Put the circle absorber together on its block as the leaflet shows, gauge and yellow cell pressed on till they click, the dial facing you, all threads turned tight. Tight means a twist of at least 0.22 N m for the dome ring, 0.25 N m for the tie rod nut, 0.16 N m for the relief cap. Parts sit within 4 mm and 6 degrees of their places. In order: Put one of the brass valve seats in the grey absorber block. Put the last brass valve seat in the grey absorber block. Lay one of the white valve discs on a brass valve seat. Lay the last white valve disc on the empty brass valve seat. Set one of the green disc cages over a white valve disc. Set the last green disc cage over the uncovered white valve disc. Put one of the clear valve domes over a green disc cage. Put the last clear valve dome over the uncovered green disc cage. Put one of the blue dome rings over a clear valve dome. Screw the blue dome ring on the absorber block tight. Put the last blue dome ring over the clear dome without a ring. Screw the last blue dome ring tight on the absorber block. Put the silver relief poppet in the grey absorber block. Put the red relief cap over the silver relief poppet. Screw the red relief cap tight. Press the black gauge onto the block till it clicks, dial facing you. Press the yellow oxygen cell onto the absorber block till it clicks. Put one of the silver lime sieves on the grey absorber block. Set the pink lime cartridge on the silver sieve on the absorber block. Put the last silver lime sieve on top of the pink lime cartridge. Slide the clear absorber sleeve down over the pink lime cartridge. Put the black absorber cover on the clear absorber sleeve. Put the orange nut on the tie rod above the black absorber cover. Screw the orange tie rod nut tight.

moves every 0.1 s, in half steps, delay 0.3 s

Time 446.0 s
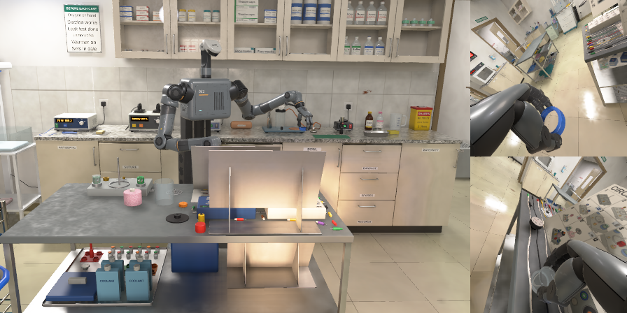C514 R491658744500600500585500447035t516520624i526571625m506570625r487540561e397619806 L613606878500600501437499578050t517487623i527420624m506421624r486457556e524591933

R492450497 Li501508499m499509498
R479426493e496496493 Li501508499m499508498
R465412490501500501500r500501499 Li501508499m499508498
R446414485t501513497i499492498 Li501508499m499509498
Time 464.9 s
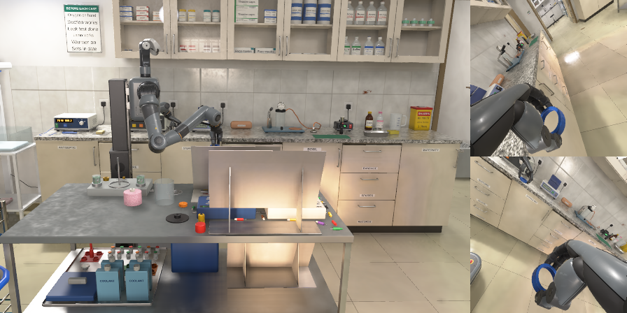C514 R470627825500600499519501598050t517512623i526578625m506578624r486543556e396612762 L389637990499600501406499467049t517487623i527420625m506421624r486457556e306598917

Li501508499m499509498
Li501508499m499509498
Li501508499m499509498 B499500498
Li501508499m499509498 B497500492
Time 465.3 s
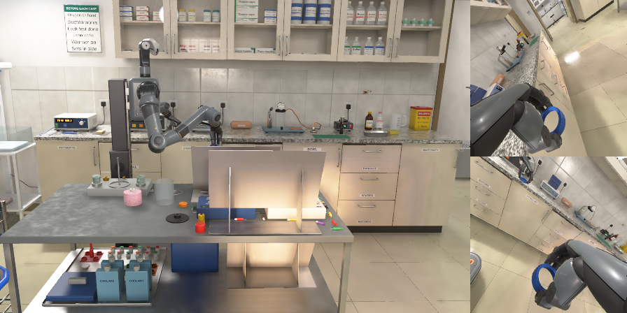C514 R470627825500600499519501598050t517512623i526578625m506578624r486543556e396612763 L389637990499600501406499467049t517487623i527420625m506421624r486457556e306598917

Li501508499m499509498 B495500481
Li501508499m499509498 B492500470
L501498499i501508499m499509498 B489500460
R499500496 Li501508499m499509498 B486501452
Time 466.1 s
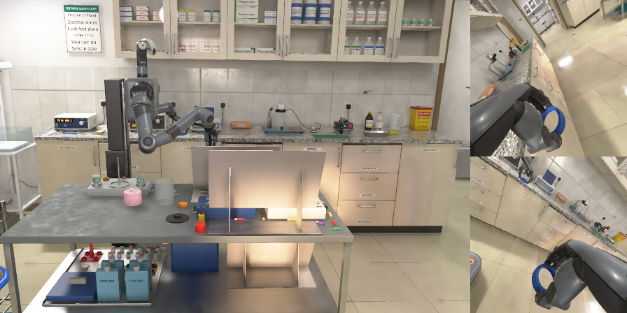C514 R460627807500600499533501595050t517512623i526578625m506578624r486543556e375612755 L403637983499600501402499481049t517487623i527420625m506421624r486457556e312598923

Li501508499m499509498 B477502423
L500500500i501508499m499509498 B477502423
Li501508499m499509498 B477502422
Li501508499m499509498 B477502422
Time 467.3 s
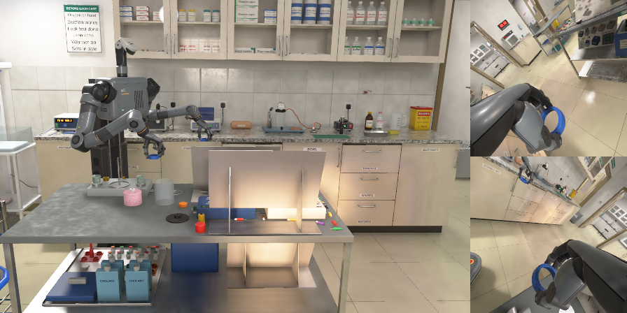C514 R386627754500600499584501555050t517512623i526578625m506578624r486543556e287612765 L449637927500600501411499545050t517487623i527420625m506421624r486457556e341598936

R503500500 L500500500i501508499m499509498 B494501480
L499500501i501508499m499509498 B497501490
R503500500 L500500503i501508499m499509498
Li501508499m499509498
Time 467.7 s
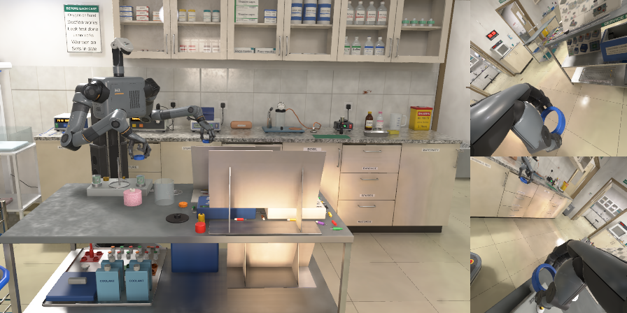C514 R370627750500600500589501545050t517512623i526578625m506578624r486543556e276612771 L453637915500600501417499555049t517487623i527420625m506421624r486457556e345598936

Li501508499m499509498
Li501508499m499509498
Li501508500m499509498
Li501508500m499509498
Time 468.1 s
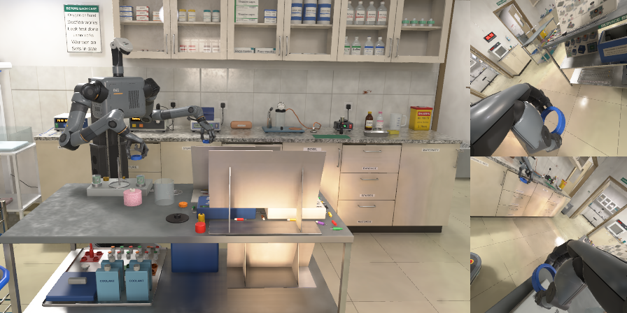C514 R370627750499600499590501544050t517512623i526578625m506578624r486543556e276612771 L453637914500600501417499556049t517487623i527420625m506421624r486457556e345598936

Li501508499m499509498
Li501508499m499509498
Li501508499m499509498
Li501508499m499509498
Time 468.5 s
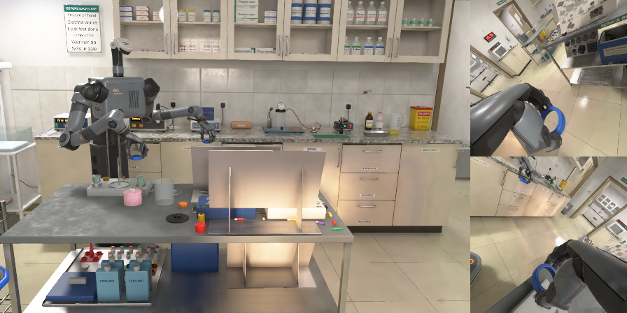C514 R370627750499600499590501544050t517512623i526578625m506578624r486543556e276612771 L453637914500600501417499556049t517487623i527420625m506421624r486457556e345598936

R490482493500514500500 Li501508499m499509498
R479454481500534500500 Li501508499m499509498
R464438468500548500500 Li501508499m499509498
R450436454500556500500 Li501508499m499509498
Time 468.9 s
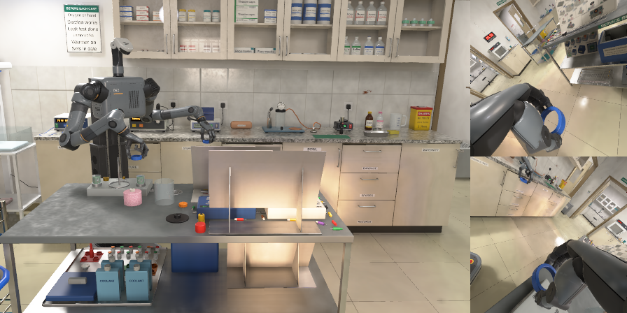C514 R369627749499600500590501543050t517512623i526578625m506578624r486543556e275612771 L453637914500600501417499556049t517487623i527420625m506421624r486457556e345598936

R440442444500556500500 Li501508499m499509498
R433450440500556500500e483500514 Li501508499m499509498
R429462435500556500500e483502517 Li501508500m499509498
R427478434499556501500e480500517 Li501508500m499509498
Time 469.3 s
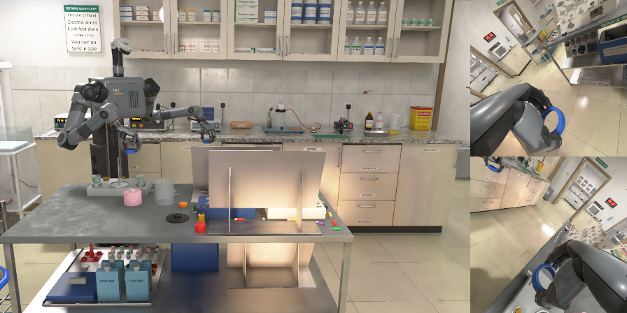C514 R360613741500600499600500507050t517512623i526578625m506578624r486543556e270612774 L453637914500600501417499556049t517487623i527420625m506421624r486457556e345598936

R427498431499556501500e478502524 Li501508499m499509498
R430520434499556501500 Li501508499m499509498
R437546441499554501500 Li501508499m499509498
R448570453499554501500 Li501508499m499509498
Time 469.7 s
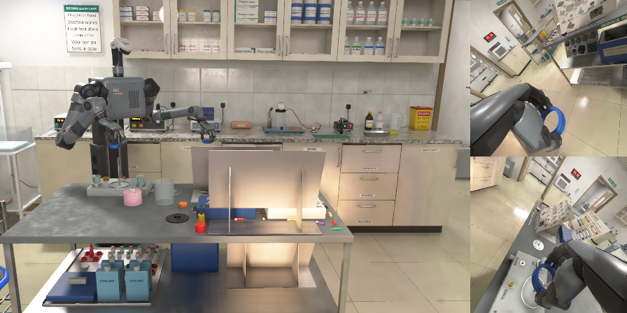C514 R347606729500600499595500469050t517512623i526578625m506578624r486543556e267612777 L453637914500600501417499556050t517487623i527420625m506421624r486457556e345598936

R459588464499552501500 Li501508499m499509498
R473598476500550500500 Li501508499m499509498
R486588486499542501500 Li501508499m499509498
R494568494499530501500 Li501508499m499509498
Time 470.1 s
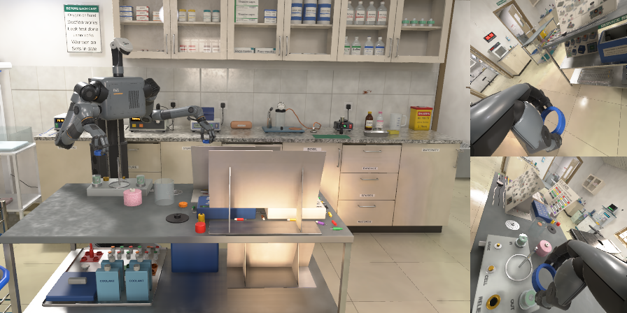C514 R332618715499600499570500429050t517512623i526578625m506578624r486543556e262615790 L453637914500600501417499556049t517487623i527420625m506421624r486457556e345598936

R499546499499516501500 Li501508499m499509498
R500520500499506501500 Li501508500m499509498
Li501508500m499509498
Li501508499m499509498
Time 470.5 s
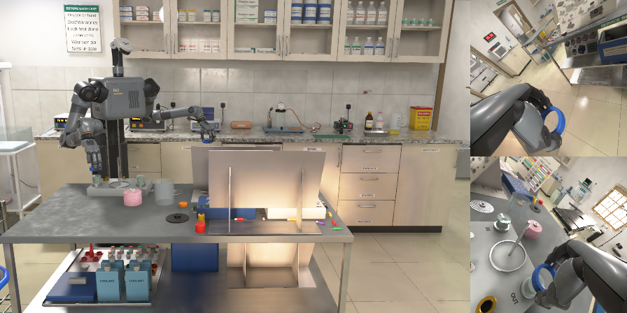C514 R328635712499600500548500412050t517512623i526578625m506578624r486543556e264617799 L453637914500600501417499556049t517487623i527420625m506421624r486457556e345598936

Li501508499m499509498
R503506500 Li501508499m499509498
R503516500 Li501508499m499509498
R501522499501500499500 Li501508499m499509498
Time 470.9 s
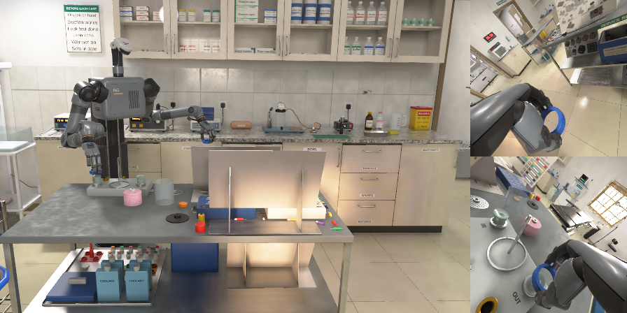C514 R328636712499600499546500411050t517512623i526578625m506578624r486543556e264617800 L453637914500600501417499556049t517487623i527420625m506421624r486457556e345598936

R500520500 Li501508499m499509498
R500514500 Li501508499m499509498
Li501508499m499509498
Li501508499m499509498
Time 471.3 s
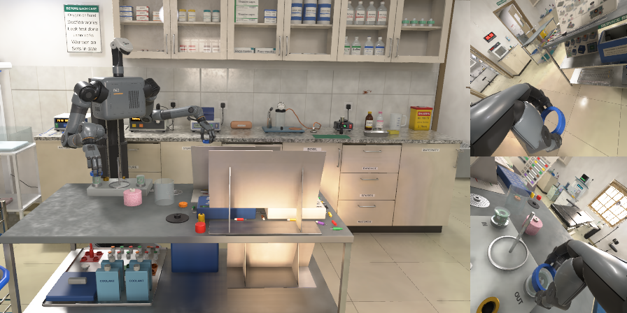C514 R329639712499600500546500411050t517512623i526578625m506578624r486543556e264617801 L453637914500600501417499556049t517487623i527420625m506421624r486457556e345598936

Li501508500m499509498
Li501508500m499509498
R499510499 Li501508499m499509498
R499526499 Li501508499m499509498
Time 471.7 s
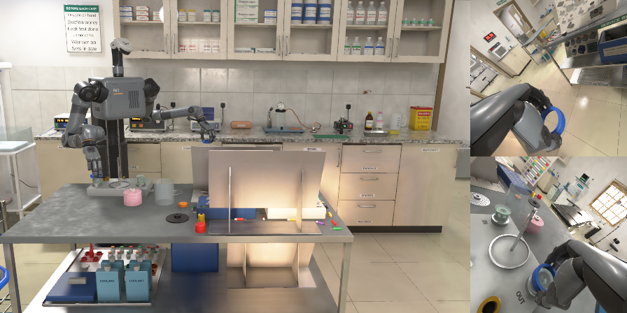C514 R329641712499600500547500411050t517512623i526578625m506578624r486543556e264617801 L453637914500600501417499556049t517487623i527420625m506421624r486457556e345598936

R500534500 Li501508499m499509498
R500532500 Li501508499m499509498
R501524501 Li501508499m499509498
R501518501 Li501508499m499509498
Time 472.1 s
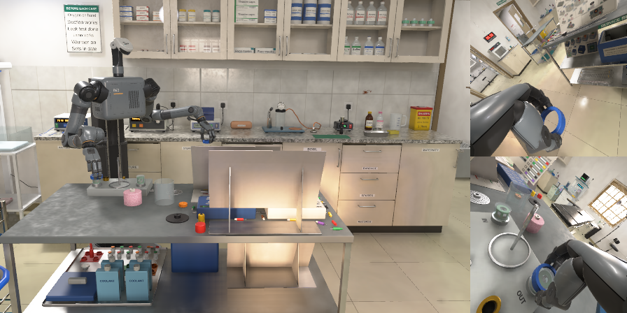C514 R329643712499600500547500411050t517512623i526578625m506578624r486543556e264617802 L453637914500600501417499556049t517487623i527420625m506421624r486457556e345598936

R500512500 Li501508499m499509498
Li501508499m499509498
Li501508499m499509498
Li501508500m499509498
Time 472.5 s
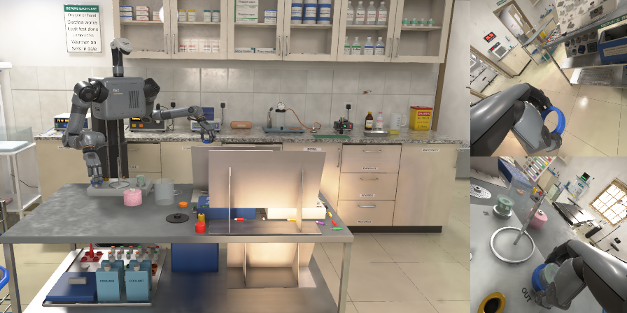C514 R329649712499600500546500411050t517512623i526578625m506578624r486543556e264617803 L453637914500600501417499556049t517487623i527420625m506421624r486457556e345598936

Li501508500m499509498
R500504500500526500500e514504506 Li501508499m499509498
R500504500501566501500e523508500 Li501508499m499509498
R501504501501592501500e530508485 Li501508499m499509498
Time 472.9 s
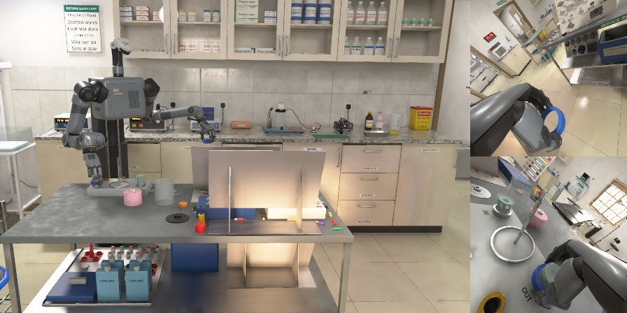C514 R329649712499600499546500411050t517512623i526578625m506578624r486543556e264617803 L453637914500600501417499556050t517487623i527420625m506421624r486457556e345598936

R501506501500600500500e540510469 Li501508499m499509498
R501504501500600500500e549510455 Li501508499m499509498
R500504500501598501500e554506444 Li501508499m499509498
R500504500501574501500e547502457 Li501508499m499509498
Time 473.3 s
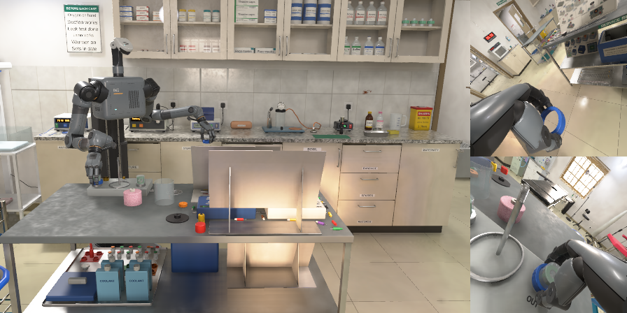C514 R329649712499600500487500401050t516512623i526578625m506579624r486543556e271619800 L453637914500600501417499556049t517487623i527420625m506421624r486457556e345598936

R501504501501534501500 Li501508499m499509498
Li501508499m499509498
R500504500500500500500 Li501508500m499509498
Li501508500m499509498
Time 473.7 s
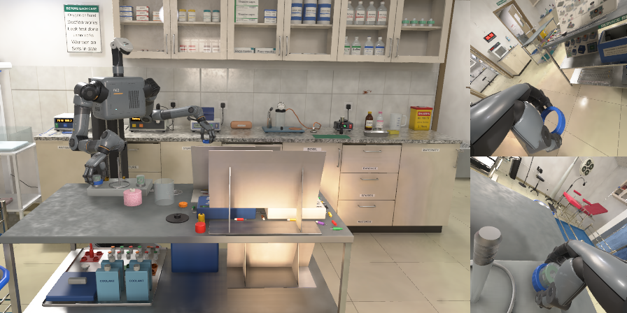C514 R328649712499600500440499420050t516513623i526579625m506579624r486543556e280620792 L453637914500600501417499556049t517487623i527420625m506421624r486457556e345598936

Rt502516498i500492499 Li501508499m499509498
Rt501507500i500496500m500496500 Li501508499m499509498
R500504500500496500500t500499500i500501500m500500501 Li501508499m499509498
R500504500500494500500m500501500 Li501508499m499509498
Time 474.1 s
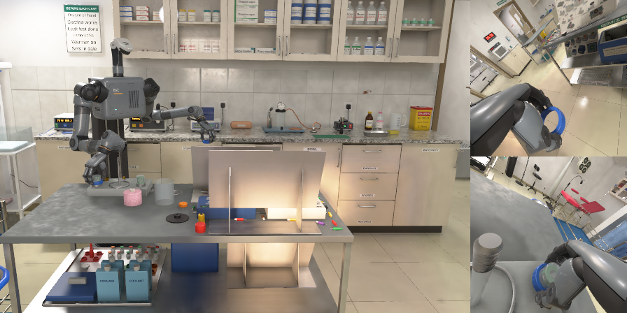C514 R328649712499600500440499420050t516512623i526578625m506579624r486543556e280620792 L453637914500600501417499556049t517487623i527420625m506421624r486457556e345598936

R500504500501494501500t500499500i500502500m500502500 Li501508499m499509498
R500502500501494501500t500498500i500502500m500502499 Li501508499m499509498
R500500500500492500500t500497500i500503500m500503500 Li501508499m499509498
R500498500500470497500t500496500i500505500m500505500r500498504 Li501508499m499509498
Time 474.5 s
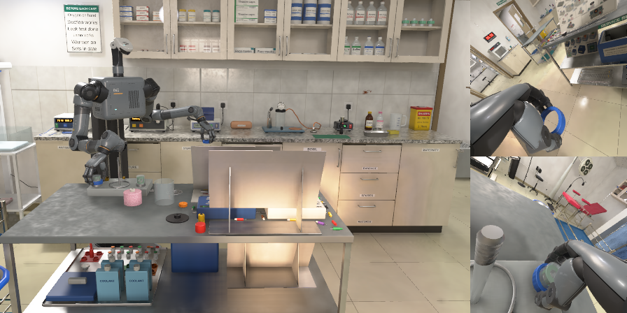C514 R328650712498600500442499418054t516510623i527580625m506581625r486543556e279619793 L453637914500600501417499556049t517487623i527420625m506421624r486457556e345598936

R499496501500436497500t500498500r500499505 Li501508499m499509497
R497496503501414499500r500500506e401472502 Li501508500m499509498
R499496501501408499500t501500500r500499506 Li501508499m499509498
R500498500500408497500r500499505 Li501508499m499509498
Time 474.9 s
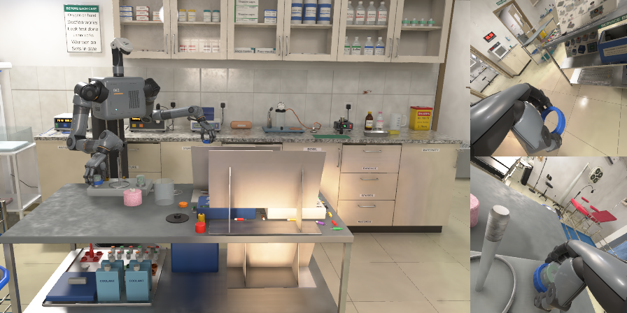C514 R329650712499600500465500406062t516507623i527585625m506585624r487541559e271618794 L453638914500600501417499556049t517487623i527420625m506421624r486457556e345598936

R500500500500408497500r500499504e404440473 Li501508499m499509498
R500500500499408499500 Li501508499m499509498
R499498499499408499500 Li501508499m499509498
R497498500501408499500 Li501508499m499509498
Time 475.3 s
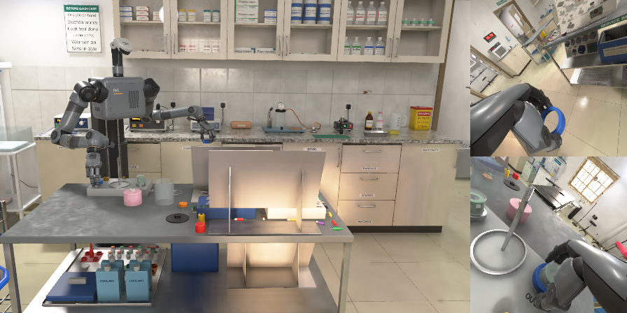C514 R329649712499600500534501406063t517507623i527586625m506586624r487541566e249608790 L453637914500600501417499556049t517487623i527420625m506421624r486457556e345598936

R499498499501408499500 Li501508499m499509498
R501498499501408499500e476392406 Li501508499m499509498
R500498497501408499500t500501500i500499500e503414414 Li501508499m499509498
R499498496501408499500t500506500i500495500m500495500 Li501508500m499509498
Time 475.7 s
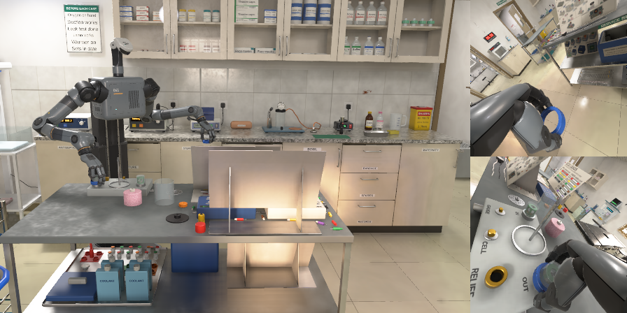C514 R328650712498600500587501450063t517507623i527586625m506586624r487541567e236588774 L453637914500600501417499556049t517487623i527420624m506421624r486457556e345598936

R500496497501408499500 Li501508500m499509498
R501496499501408499500t500505500i500495500m500495500 Li501508499m499509498
R501496499501408499500t500504500i500495500m500495500 Li501508499m499509498
R501496499501432499500t500499500i500499500m500495500 Li501508499m499509498
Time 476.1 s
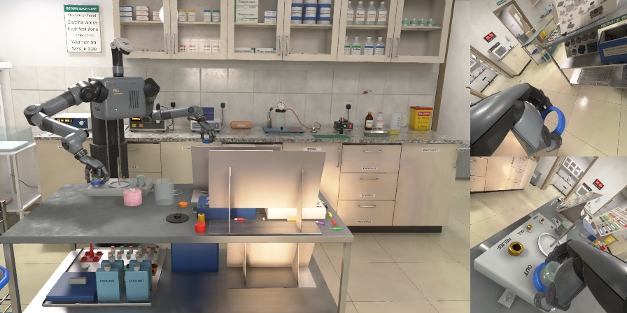C514 R328649712498600499598502518055t517511623i527582625m506583624r487541567e240575758 L453637914500600501417499556049t517487623i527420625m506421624r486457556e345598936

R500498500503474500500t500504500i500499500m500498500 Li501508499m499509498
R500498500503498500500t500511499i500496500m500497499r500500497 Li501508499m499509498
R499498501500506500500t500517498i499493499m500495498 Li501508499m499509498
R499498501500532500500m500494498r500500497 Li501508499m499509498
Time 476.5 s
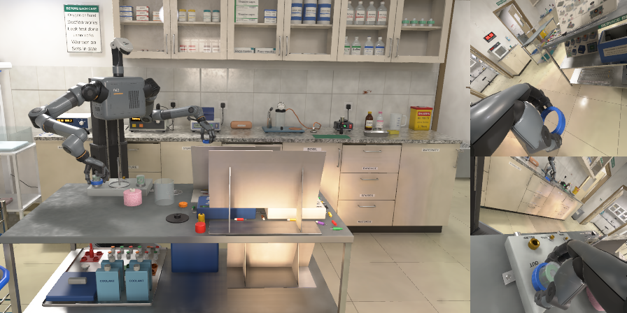C514 R329649711500600500580501560053t518512624i527581625m506580625r487541567e248578751 L453637914500600501417499556049t517487623i527420625m506421624r486457556e345598936

R500498500500568500500t501517498i499491499m500492498r500500497 Li501508499m499509498
R500498500500588500500r500500497 Li501508499m499509498
R499500501500590500500r500500497e450482543 Li501508499m499509498
R500500500500586500500t502516498r500500497e461502546 Li501508499m499509498
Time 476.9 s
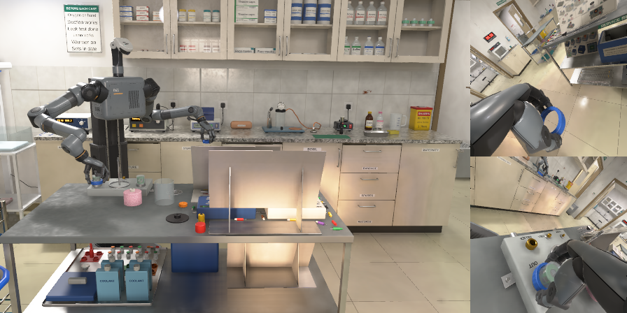C514 R328649711499600500590501544050t516514623i527580625m506580624r487541563e246578753 L453637914500600501417499556049t517487623i527420624m506421624r486457556e345598936

R501500501500586500500e472536560 Li501508499m499509498
R501498501499588499500r500501497 Li501508500m499509498
R501498501497592500500e516606594 Li501508500m499509498
R503498500499596501500 Li501508499m499509498
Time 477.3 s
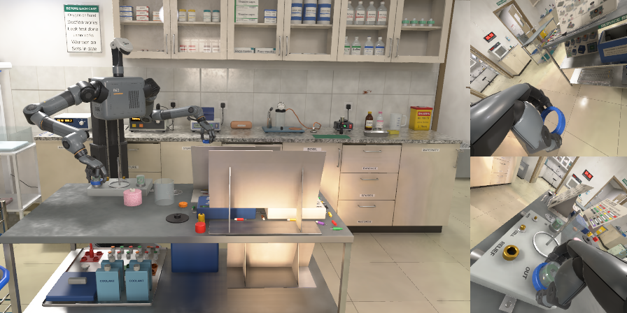C514 R328649712499600501596501471050t516514624i527580625m506580624r487541559e235578766 L453637914500600501417499556049t517487623i527420624m506421624r486457556e345598936

R503498500499598501500r500501499 Li501508499m499509498
R503498500499598501500 Li501508499m499509498
R503498500499596501500 Li501508499m499509498
R501498499499598501500e596564524 Li501508499m499509498
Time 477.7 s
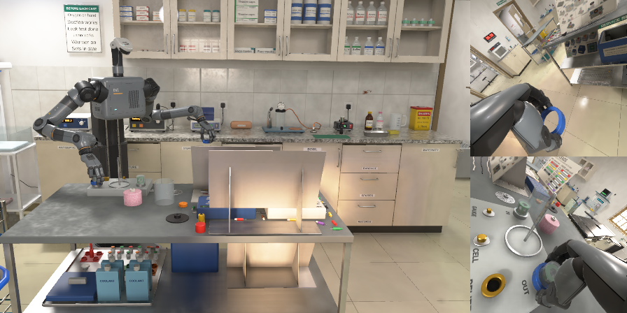C514 R328649712500600501552501415050t516514624i527580625m506580624r487542557e242600785 L453637914500600501417499556049t517487623i527420625m506421624r486457556e345598936

R501498499500598503500 Li501508499m499509498
R501498499500596503500 Li501508499m499509498
R501498499500596503500 Li501508499m499509498
R503498500500586503500e601520486 Li501508499m499509498
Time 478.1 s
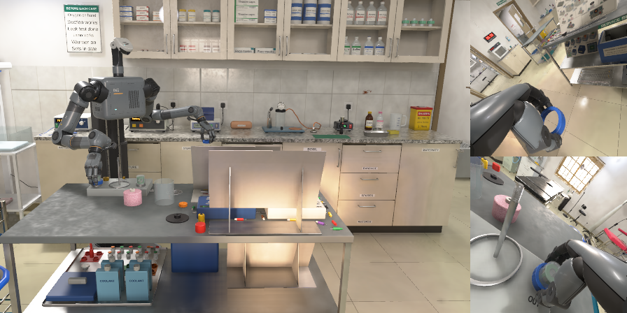C514 R328649712500600500481500402050t517514624i527580625m506579624r486542557e262615792 L453637914500600501417499556049t517487623i527420625m506421624r486457556e345598936

R503498500500548503500 Li501508499m499509498
Rt504517498m500493499 Li501508499m499509498
R501498501501502501500 Li501508499m499509498
Li501508500m499509498
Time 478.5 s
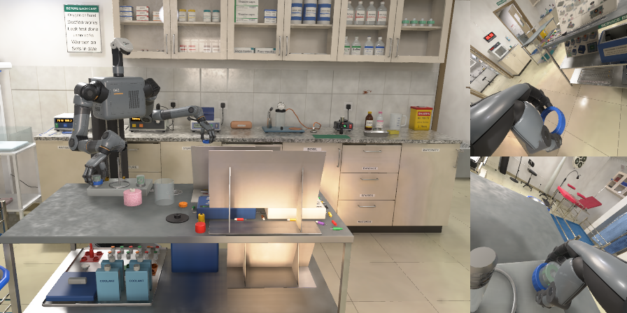C514 R328650712500600499431499428050t515513624i526579625m506579624r486542557e281620791 L453637914500600501417499556049t517487623i527420624m506421624r486457556e345598936

R503498500501498501500t502511499i500495500m500495499 Li501508500m499509498
R501498499501496501500t500503500i500499500m500499500 Li501508499m499509498
R501498499500494500500t499499500i500501500m500501500 Li501508499m499509498
R501498499500492500500t499499500i500501500m500502500 Li501508499m499509498
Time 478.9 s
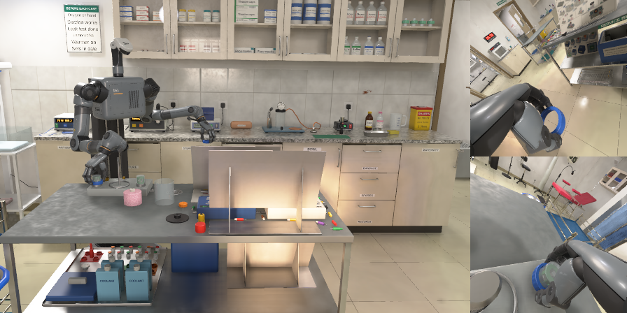C514 R328649712499600500430500428050t517513624i527580625m506579624r486542557e281620790 L453637914500600501417499556049t517487623i527420625m506421624r486457556e345598936

R501498501500492500500t500498500i500502500m500502500 Li501508499m499509498
R501500501500494500500t500498500i500502500m500502500 Li501508499m499509498
R500500500501484501500t500495500i500505500m500505500r500499502 Li501508499m499509498
R500500500501450501500t500496500m500505500r500499505 Li501508499m499509498
